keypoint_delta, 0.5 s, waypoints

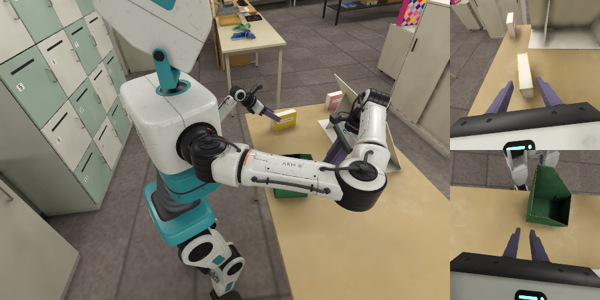R 289 607 576, -31 95 2, 2 -1 100, 26. L 185 686 1042, 70 67 23, 31 0 -95, 65. Base. Camera 776, -7 65 76, 99 11 0

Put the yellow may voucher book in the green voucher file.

R500500500 L510512502487499538512499462 B500500500
